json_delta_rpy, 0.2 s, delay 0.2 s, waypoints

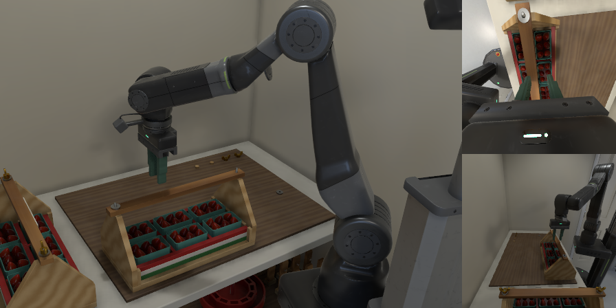R 369 383 239, 0 0 -100, 95 30 0, 33. Base. Camera -676 552 834, 85 -29 -45, -29 -95 5

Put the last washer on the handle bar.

{"arm": {"position": {"x": 25.7, "y": -44.9, "z": -1.5}, "rotation": {"roll": -0.1, "pitch": -0.3, "yaw": 0.0}}}
